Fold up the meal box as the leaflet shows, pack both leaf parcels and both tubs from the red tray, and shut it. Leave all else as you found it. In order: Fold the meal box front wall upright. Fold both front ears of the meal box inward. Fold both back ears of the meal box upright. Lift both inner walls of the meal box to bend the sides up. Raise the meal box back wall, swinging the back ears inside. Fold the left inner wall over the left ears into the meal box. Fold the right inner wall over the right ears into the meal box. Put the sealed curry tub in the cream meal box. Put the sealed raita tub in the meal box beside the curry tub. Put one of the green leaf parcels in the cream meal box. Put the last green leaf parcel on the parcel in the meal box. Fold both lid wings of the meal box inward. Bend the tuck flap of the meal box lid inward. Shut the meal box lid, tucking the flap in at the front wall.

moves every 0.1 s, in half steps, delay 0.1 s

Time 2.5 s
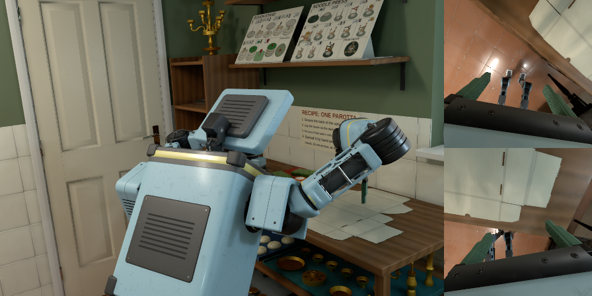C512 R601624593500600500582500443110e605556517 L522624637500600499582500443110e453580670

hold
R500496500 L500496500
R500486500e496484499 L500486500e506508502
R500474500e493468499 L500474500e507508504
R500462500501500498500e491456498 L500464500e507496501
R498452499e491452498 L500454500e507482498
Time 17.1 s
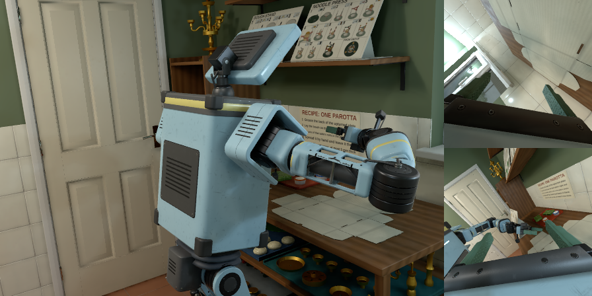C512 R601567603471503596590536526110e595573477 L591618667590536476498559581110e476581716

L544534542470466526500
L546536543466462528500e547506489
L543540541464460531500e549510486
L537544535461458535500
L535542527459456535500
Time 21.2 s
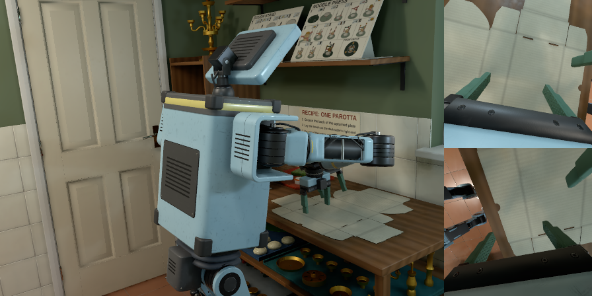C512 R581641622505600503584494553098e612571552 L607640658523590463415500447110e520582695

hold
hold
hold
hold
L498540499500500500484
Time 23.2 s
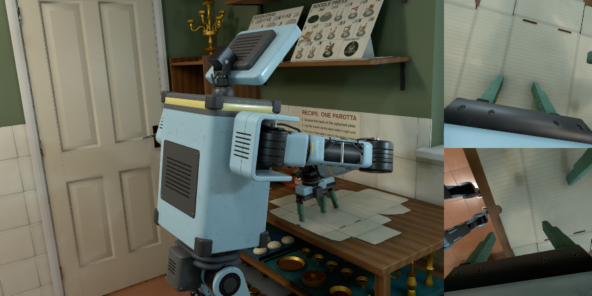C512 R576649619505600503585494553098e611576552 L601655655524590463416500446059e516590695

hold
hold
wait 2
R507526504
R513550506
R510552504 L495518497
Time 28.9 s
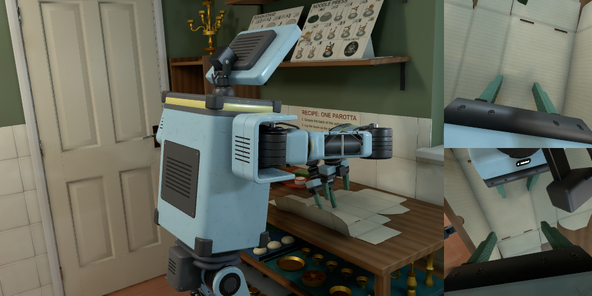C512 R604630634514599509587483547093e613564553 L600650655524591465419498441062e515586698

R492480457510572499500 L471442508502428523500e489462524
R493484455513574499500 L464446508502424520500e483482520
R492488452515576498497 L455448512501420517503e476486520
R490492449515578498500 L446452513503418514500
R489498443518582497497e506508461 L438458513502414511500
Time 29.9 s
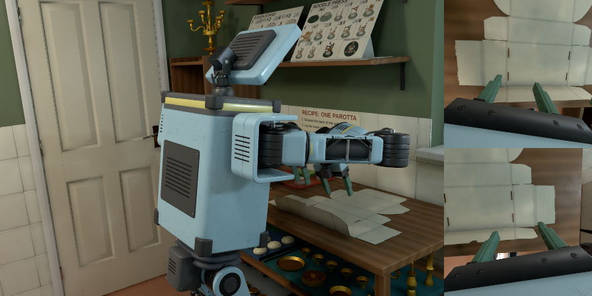C512 R599624607531595509556489418078e615568532 L571625661525597508552493415065e501577710

R489518446527578498497 L421504516503418488500
R491520447530578498500 L422510515502418485500
R492524452531578496497 L428520513503420481500
R492536460532576499500 L435538513502422478500e472542496
R495534473524558499500 L453536511503440481503e478536493
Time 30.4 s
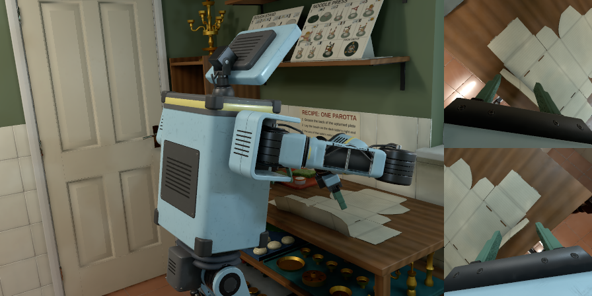C512 R596629594540591509487515402072e613579521 L551628665525592529595483472069e492585711

R499518487513530499500 L478520505501470491500e490518496
hold
hold
hold
hold
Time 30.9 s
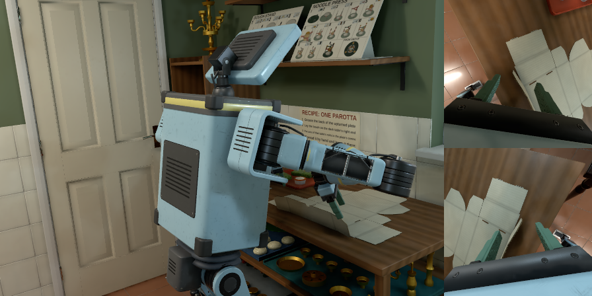C512 R596632591542590508468523408072e612581520 L546631666524590535597477492072e491587711

hold
hold
R507532504501500498500 L502532504502500497500
R515560507503500495483 L504560509503498495483
R518570509e492524497 L509570513502498497500
R519556512501500498464 L516556512501500498460
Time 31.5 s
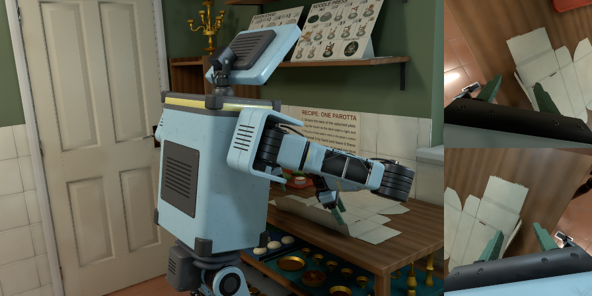C512 R598642592544589509469525408055e611586519 L547641668526589537597475493055e488592710

R522534514 L522534514500500500472
R525512516502500501460 L525512516500500500460
R527496522 L531496515
R523490527500498500500 L533492511
R521498523496496500500 L530498509501504503500e519488500
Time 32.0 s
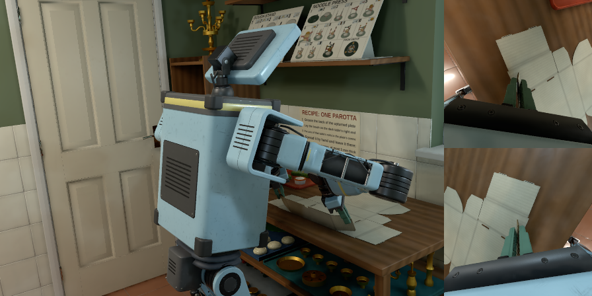C512 R604644599544589512469528409004e611586522 L555643671528589536596473493005e490592709

R520498525492490497500 L531498508504512505500
R518498528485470493500 L530500505511532509500
R512496534480450490500e512474526 L533498500516552512500
R510498537477442495500e512468529 L536502495513560520500
R509504539475440503500e510468532 L539506494507562526500
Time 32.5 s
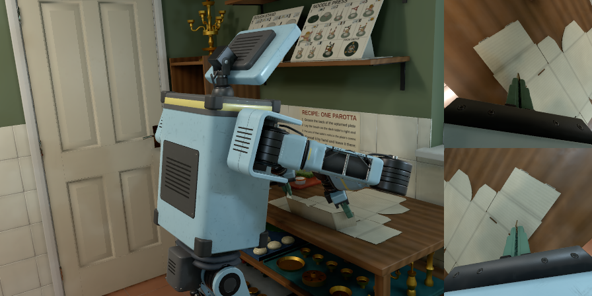C512 R608643606542589516501517401002e613581527 L564642671531589533590483461002e496586709

R506508539474438507500 L539510491503562528500
R503510540476436508500 L535512489503564525500
R497512538479436510500 L530514486499564523500
R494514536481436512500 L527516484496564521500
R491514532483436515500 L524518480494566520500e524482492
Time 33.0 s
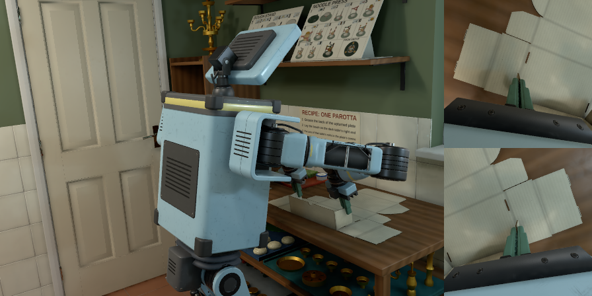C512 R608644616523596515554500416002e614575535 L574643667523596515557499418002e503581708

R486514529486436515500 L519518477493566519500
R481510523494436510500 L513512475495566511500
R475506520500434504500e501492510 L505508473498566503500
R472504515502434501500e501490506 L499506471501566498500
R469502511503434499500e501494503 L495506471501566498500
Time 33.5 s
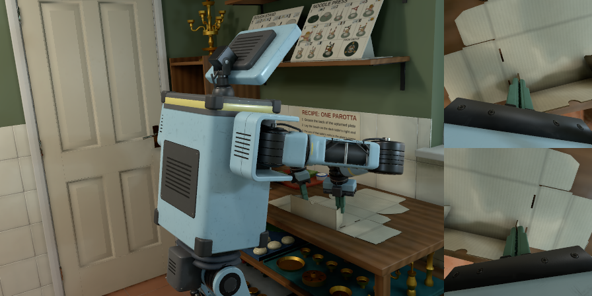C512 R603646623507598517591500459002e614573541 L577645659518598500502499400002e508578706

R470504507502434501500e501498498 L492506471498568499500
R467504503502434501500e501498498 L488506474498566499500
R468502499503434502500e500498496 L483506475498566499500
R468502494503436502500e500498493 L481506478498566499500
R475502491502444504500e501498491 L480506483499558502500
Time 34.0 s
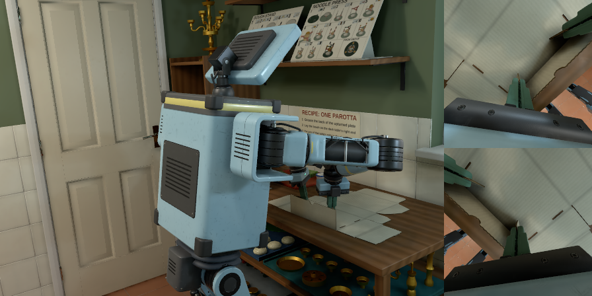C512 R594646624497598518599500517002e614572542 L575645650516598489446499416002e509576705

R480502490502454504500 L481506488499546502500
R489502491502470504500 L484506495500530500500
R497502493503488502500 L490504501498514499500
R511502498503516502500 L501504513497484501500
R525502502502544504500 L512506526500454500500
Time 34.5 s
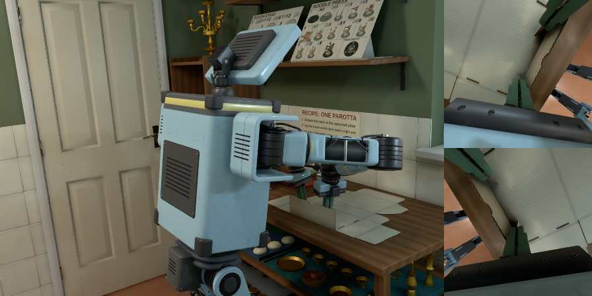C512 R592646624495598518596500528002e614571542 L573645649513598486435498424002e509576705

R536502499501560503500 L517506537501438498500
R539502494499568502500 L512506541502432501500
R540502490500570500500e502500489 L507506542502430501500e492502505
R539502487500570500500 L504506543503430499500e491502506
R538502481500570500500 L498506541503430499500e490506505
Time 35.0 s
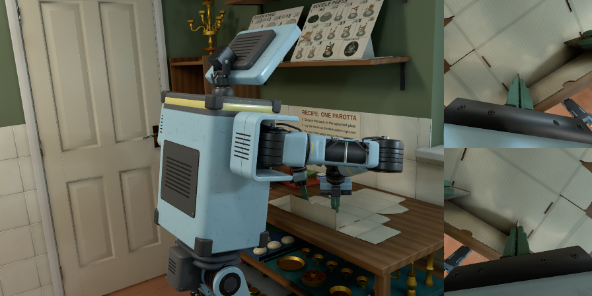C512 R601646624505598518595501468002e614572541 L577645658518598497492498400002e508577706

R536502478500570500500 L493506541503430499500e488508504
R531502477498564499500 L491506537502436501500e488508504
R526504478497556501520 L490506531502444501520e491508504
R517502480500542500500 L489506524503456499500e492506505
R511498486500530500524 L490502515503470499527
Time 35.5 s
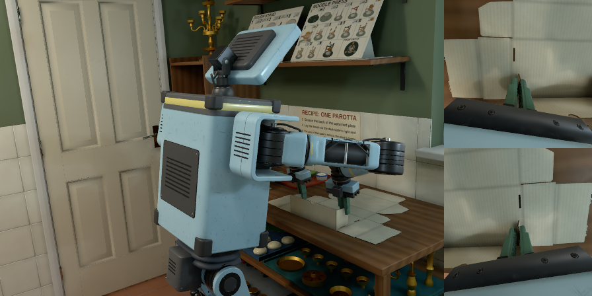C512 R608646619514598512564500423022e614574538 L575646666516598508545500411020e506579707

R505482492500518500500 L495482508501482498500
R503462495500512500511 L497460505500488500511
R502434497500508500500 L498432503500492500500
R503416499 L501416503500494500500
R501442498500502500500 L499442502
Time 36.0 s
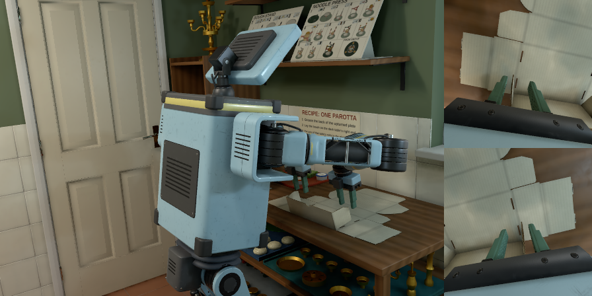C512 R609633617515598510555500417044e615568536 L575632668516598510555500416044e505573708

R501480498
L500502500
hold
hold
hold
R540488509498500506503 L520488536495500504503
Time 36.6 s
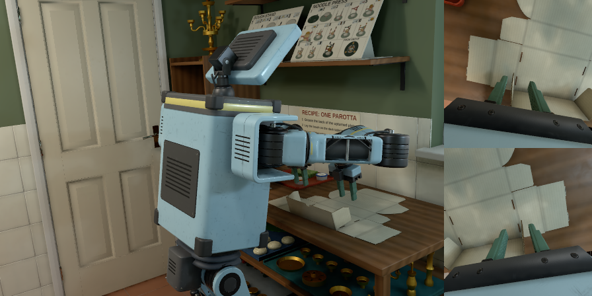C512 R610631617515598510555500416044e616567536 L575630668515598510555500417044e506572709

R582478516498498511500e500484507 L541478573491500506504e497478505
R606488520499498513500e499488513 L554488594489500507500
R604512519499498513500e497506527 L553512593487500506500
R596538516499500513500e494522539 L547540587489498507500
R585560516500500512500e488534549 L543560574490500505500
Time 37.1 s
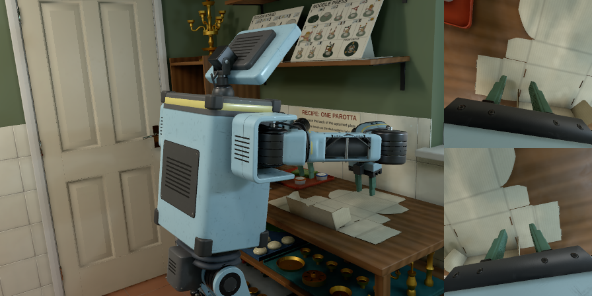C512 R632630621505600509556505417047e615567542 L586629688510599500555495417048e508571708

R564582512500498512503e481546552 L531582553490500505500
R541598507500498512500e478552553 L519600533490500505500
R518596505500498507500 L506596516
R508578503501500503500 L503576507497500501500
R500556500 L500554500
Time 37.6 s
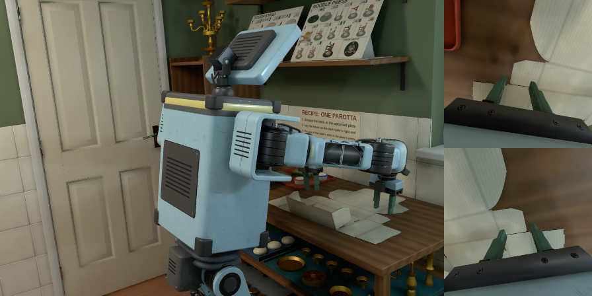C512 R644652624494600508556510418050e610579554 L592651698506600492556490418048e514582700

R498542499 L498540499
R500524500 L499524497
hold
R500512500
hold
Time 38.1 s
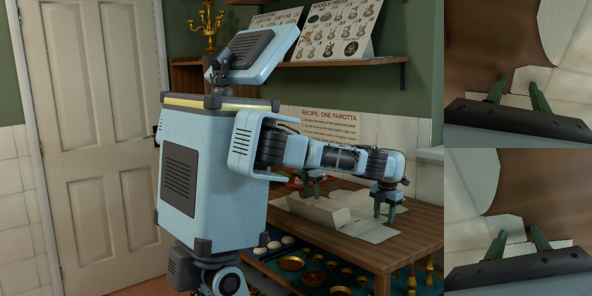C512 R644658623495600508556510417050e608581556 L592657698506600492556490418048e515584698

R499510502 L503512499
R497506508 L510506492
R495500516 L519502486
R491500522 L523502482
R491498522 L522500481
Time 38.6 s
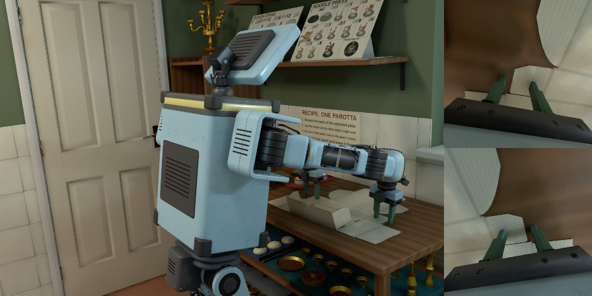C512 R643658625495600507556509417050e608582558 L594657697504600493556491418049e518584697

R495488511 L514490485
R496476507 L509478486
R490462512 L510462485
R485458519 L513458480
R482458524505498503500 L516458475495502497500
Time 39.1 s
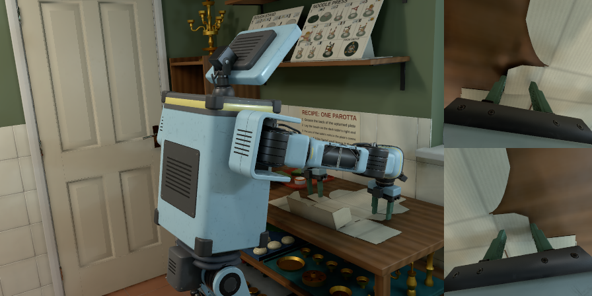C512 R643652627496600507555508417051e609578557 L596651695505600493556491418049e518581697

R480462528506498506500e505480503 L519460470493502496500
R474466533511498509500e503484502 L522466465488500493500e503486502
R471472538515500510500 L526472459485500490500
R468482543517500511500 L530482453481502488500
R468496546518500513500 L531498451481502488500
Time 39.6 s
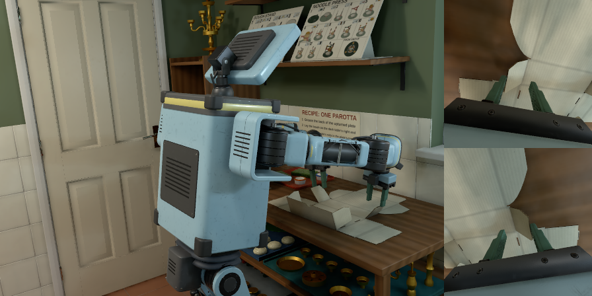C512 R638641634491599514555517418051e610574558 L600640689510599486556483419049e519577697

R465510549519498515500 L532512449480502487500
R467526548519498515500 L532528449480500487500
R472544541516500515500 L529546454480500490503
R476558534515500514500 L523562460480500490503
R486572522511500512500 L513578475484500492500
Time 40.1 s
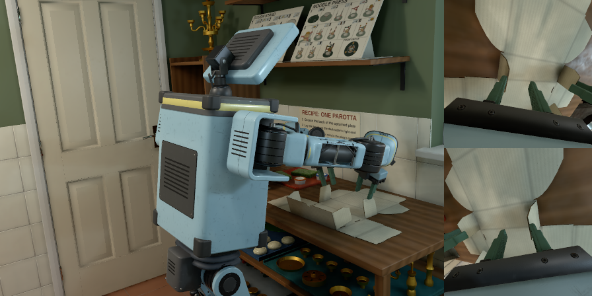C512 R630640645481594529553534422050e607581562 L608638677520594471552465422050e522583693

R492536528515500507500 L519546481488500490500
R492522516511500502500 L511524486494500491500
R485544505505500503500 L501542484
R493534503 L500534493498500499500
R502512501 L502512501
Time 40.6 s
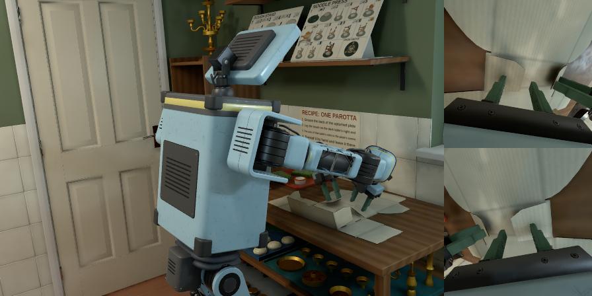C512 R627653649476590536551543425050e603586564 L610652673524590464551457425049e522589690

R504488498 L500490504e497488508
R506464494498500499500 L497468508502500501500e495476518
R509448489493500496500e521462482 L494450513507500504500
R507448485490500494500e518460490 L490448512510500506500
R509450482486500491500 L488448516511500509500
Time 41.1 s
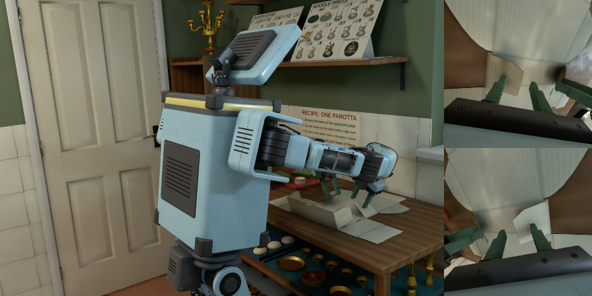C512 R629645647478592533551540424050e607580561 L610645675522592467552460424050e521583694

R511450483485500490500 L488448519512500510500
R511452483485500490500 L489452517514500511500
R511454483486500491500 L489454514515500510500
R506472490492500495500 L493472507510500506500
L497492505
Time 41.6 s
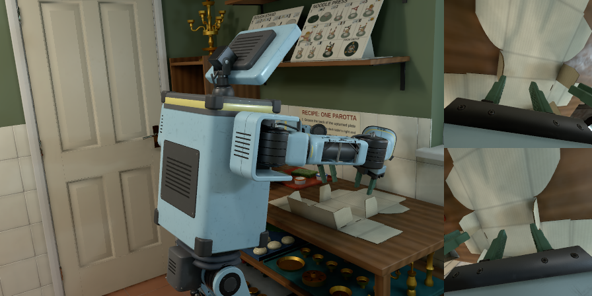C512 R632632643486597522554526420050e609571560 L607631679515597479554474420050e522574696

R498504499497500501500
L500502500
hold
R500502500
hold
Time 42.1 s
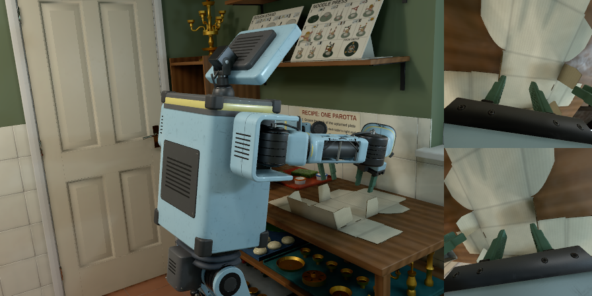C512 R632631643486597520554524420050e609571561 L606631679514597480555475420050e522574696

L500504500
hold
L501504498
hold
hold
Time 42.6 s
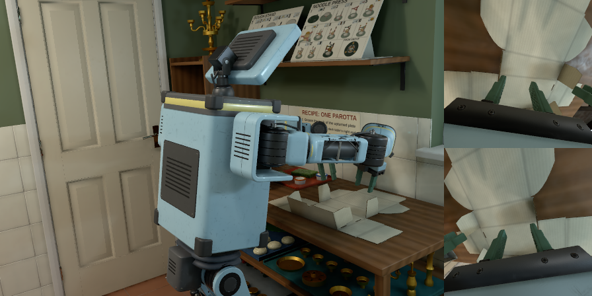C512 R632631643486597520554524420050e609571561 L607631679514597480555475420050e522574695

hold
R501488458497500498508 L460488518502500504508
R505476413495500497516e531480411 L421476535504500505517
R507478391493500496500 L401478544507500504500
R503492386493498496509 L396492541507500504508
R505510387493498496500 L398512542506500506500e412496553
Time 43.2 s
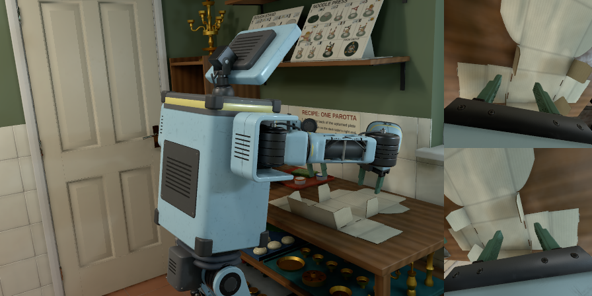C512 R633628626489598517555520419073e615568540 L590627686512598484555480419073e506573708

R509522389493500496504 L401522544506500506505e413498544
R506540397492500497500 L408540541506500506500e419506531
R506556409492500497500 L415558536507500504500
R504580429492500497500 L435582528506500506500
R504594453493500496500 L458594518506500506500
